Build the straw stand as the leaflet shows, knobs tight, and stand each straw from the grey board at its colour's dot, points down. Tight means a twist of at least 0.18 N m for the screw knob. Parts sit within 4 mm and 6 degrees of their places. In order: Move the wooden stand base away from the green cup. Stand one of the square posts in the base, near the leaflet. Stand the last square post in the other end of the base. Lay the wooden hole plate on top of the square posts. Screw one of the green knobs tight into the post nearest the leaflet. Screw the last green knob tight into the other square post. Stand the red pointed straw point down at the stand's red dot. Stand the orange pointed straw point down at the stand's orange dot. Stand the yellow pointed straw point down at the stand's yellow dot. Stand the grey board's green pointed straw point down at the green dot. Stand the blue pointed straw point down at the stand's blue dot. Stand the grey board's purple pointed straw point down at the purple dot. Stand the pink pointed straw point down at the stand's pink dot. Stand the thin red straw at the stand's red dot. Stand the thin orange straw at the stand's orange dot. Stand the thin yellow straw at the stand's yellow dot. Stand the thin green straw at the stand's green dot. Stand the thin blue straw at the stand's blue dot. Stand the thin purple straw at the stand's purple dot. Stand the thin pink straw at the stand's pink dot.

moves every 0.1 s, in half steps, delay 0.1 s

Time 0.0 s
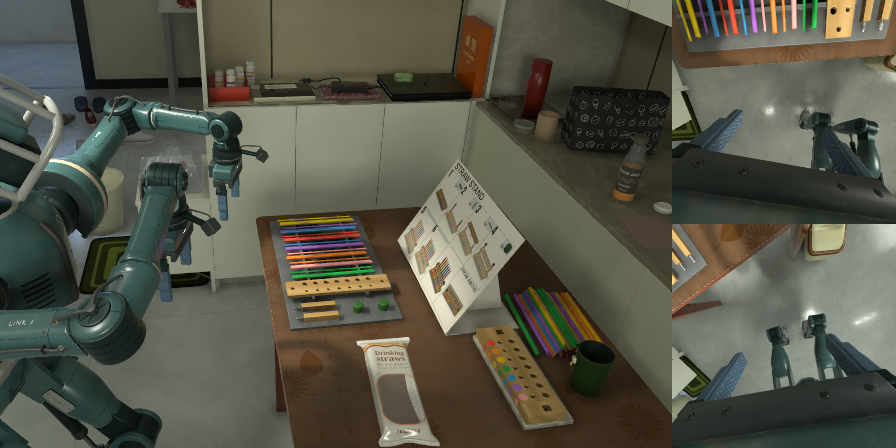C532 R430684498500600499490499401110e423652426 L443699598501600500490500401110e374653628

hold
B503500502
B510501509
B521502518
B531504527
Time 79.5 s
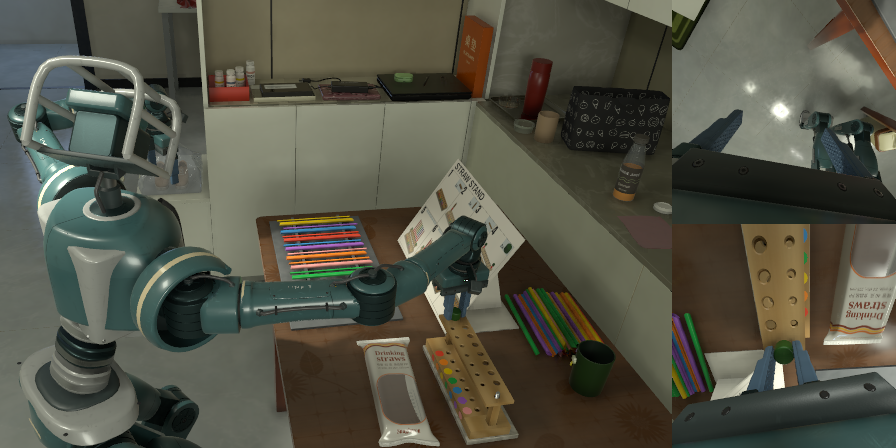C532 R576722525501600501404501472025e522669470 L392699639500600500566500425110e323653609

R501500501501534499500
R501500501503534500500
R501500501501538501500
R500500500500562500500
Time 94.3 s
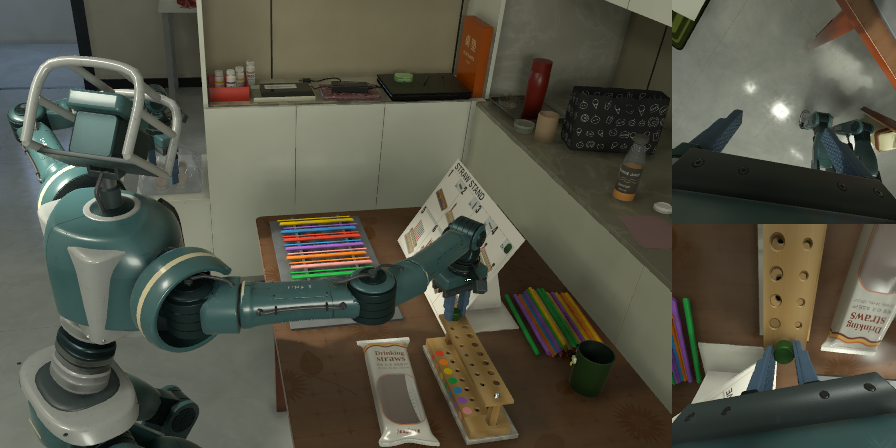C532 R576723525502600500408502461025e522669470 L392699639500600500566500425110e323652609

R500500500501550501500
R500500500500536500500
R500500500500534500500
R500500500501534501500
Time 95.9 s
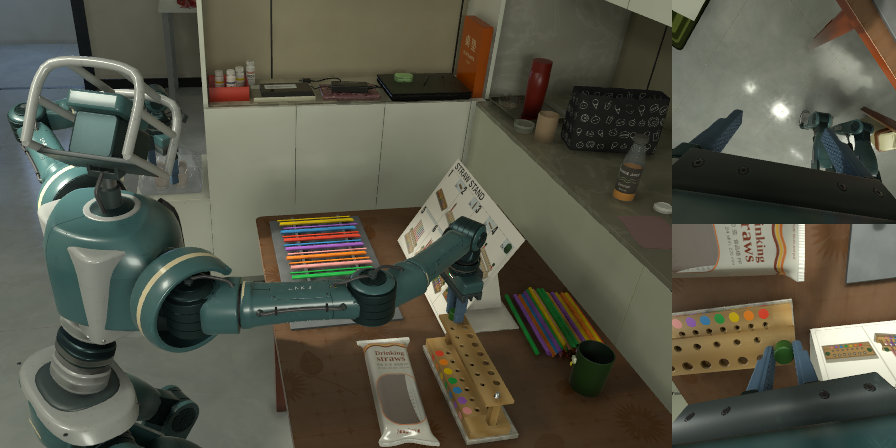C532 R576723525502600500474500596025e522669470 L392699639500600500566500425110e323652609

R499502501503588500500
R501502501504600501500
R501502501504598501500
R500500503503574500500
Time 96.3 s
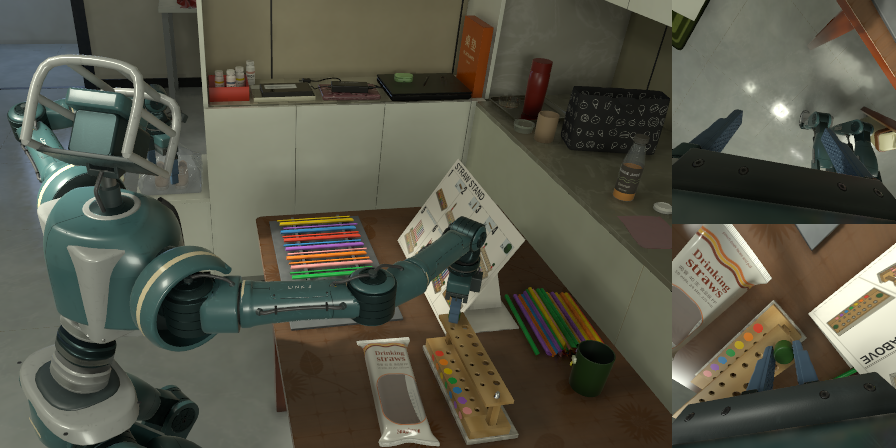C532 R576723525502600501546499589025e522669470 L392699639500600500566500425110e323652609

R500500503503548500500
R501500501503536500500
R501500501503536500500
R501500501503534500500
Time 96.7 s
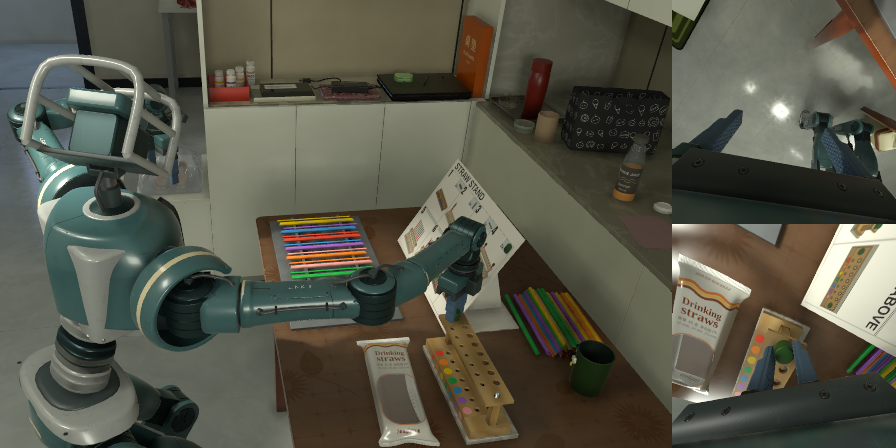C532 R576723525502600500570499572025e522669470 L392699639500600500566500425110e323652609

R501500501503538500500
R501502501503564500500
R501502501503586500500e500492500
R501502501503572500500
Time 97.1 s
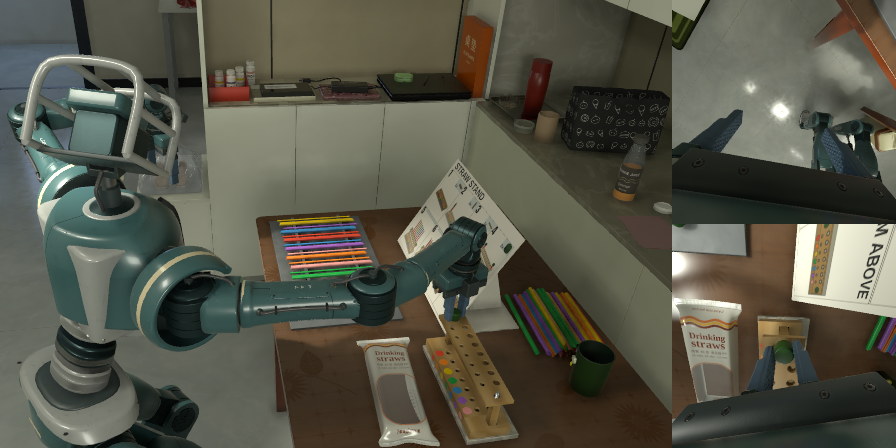C532 R576723525501600501595499530025e522668470 L392699639500600500566500425110e323652609

R501500501501550499500
R501500501500526500500
hold
R500500500501500499500
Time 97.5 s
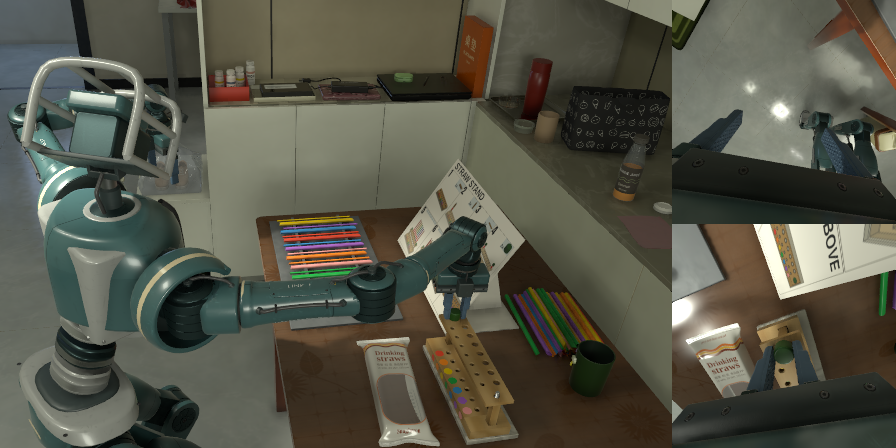C532 R576723525501600500600499506025e522668471 L392699639500600500566500425110e323652609

hold
hold
R501500501500486500514
R501500501500468500510
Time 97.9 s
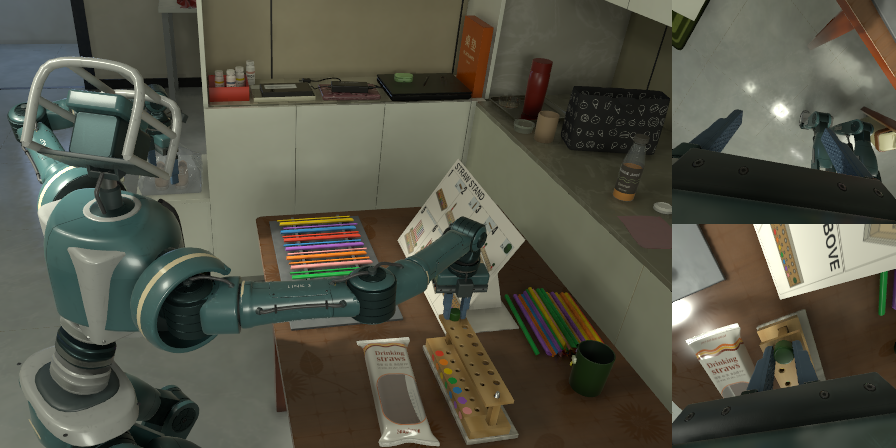C532 R576723525501600501600499508025e522668470 L392699639500600500566500425110e323652609

R500500500499438499500
R500500500500410497500
R500500500500398497500
R500502500499394499500
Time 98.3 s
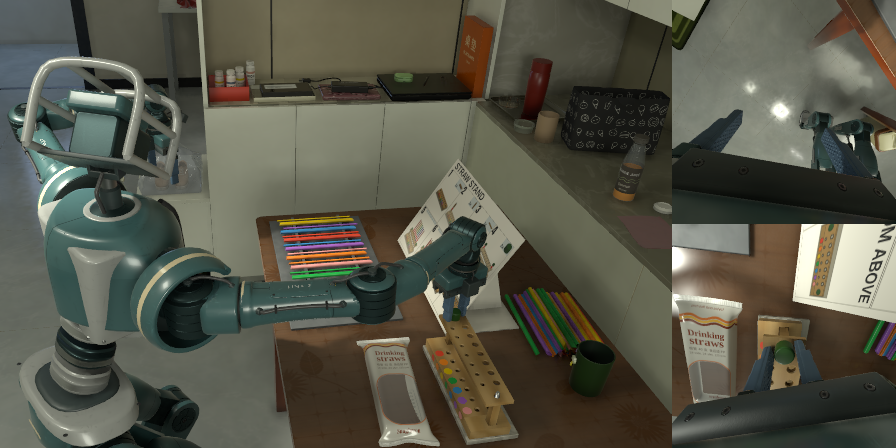C532 R576723525502600501582498558035e522668470 L392699639500600500566500425110e323652609

R500500500499396499500
R500500500499396499500
R501500499499394499500
R501500499499396499500
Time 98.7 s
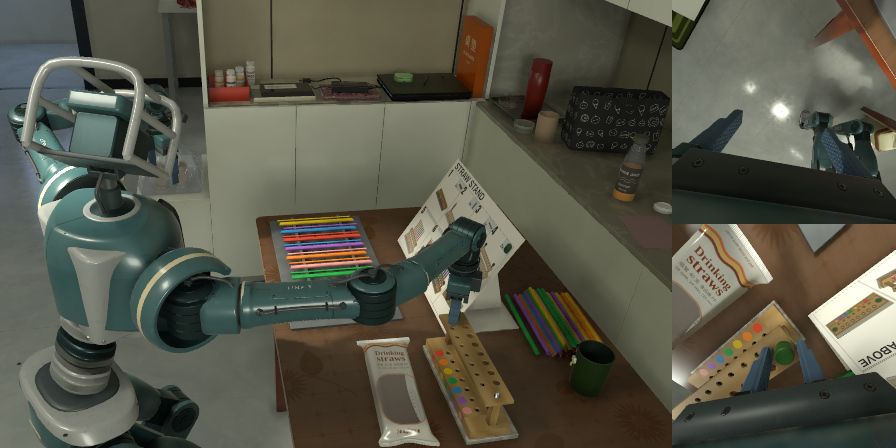C532 R576723525502600501516498599035e522668469 L392699639500600500566500425110e323652609

R500500500499396499500
R500500500499396499500
R500500500499396499500
R500500500499394499500
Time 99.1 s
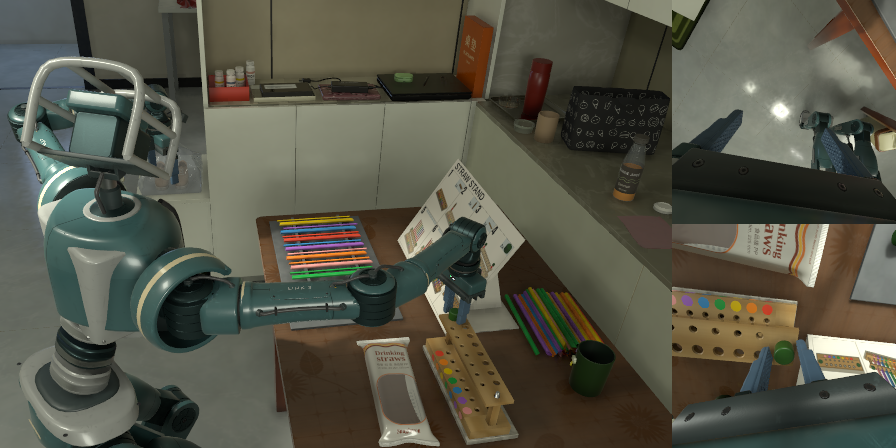C532 R576723525502600501441500581035e522669469 L392699639500600500566500425110e323652609

R500500500499394499500
R500500500499400499500
R500502500499424499500
R500502500499450499500
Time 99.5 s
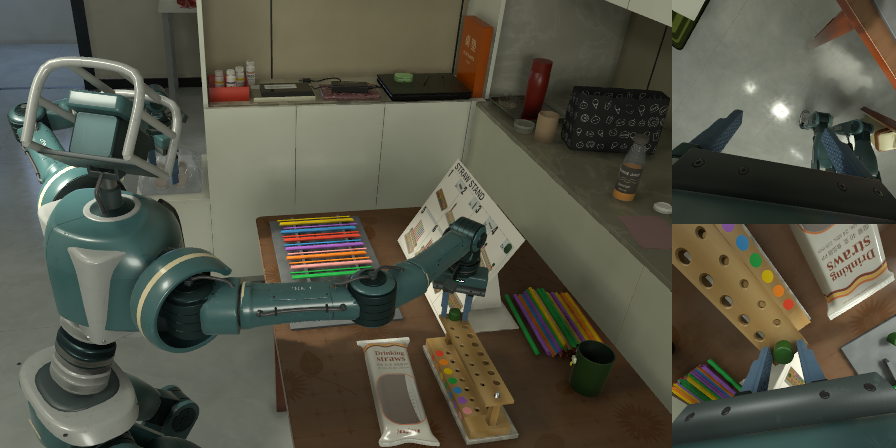C532 R576723525502600502401502512035e522669469 L392699639500600500566500425110e323652609

R500500500500476500500
hold
R500500500499500501500
hold
